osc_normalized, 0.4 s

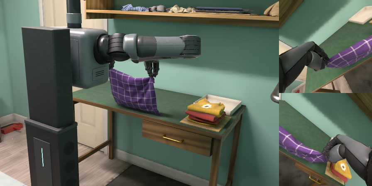R 504 -141 274, 13 0 -99, 99 -1 13, 0, tips 15 50 120, 24 55 124, 6 56 124, -13 51 121. L 507 156 276, 12 0 -99, -99 1 -12, 0, tips 16 -48 120, 24 -57 124, 6 -56 124, -13 -52 121. Base. Camera -869 -899 637, 82 49 -29, 52 -85 3

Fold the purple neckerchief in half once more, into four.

[0.129, -0.001, 0.172, -0.017, -0.208, 0.001, 1.00, 0.000, 0.000, 0.000, 0.000, 0.000, 0.000, 0.000, 0.000, 0.000, 0.000, 0.000, 0.000, 0.137, -0.003, 0.203, -0.007, -0.202, 0.000, 1.00, 0.000, 0.000, 0.000, -0.001, 0.006, 0.000, 0.000, 0.000, 0.000, 0.001, 0.011, 0.000, 0.000, 0.000, 0.000]
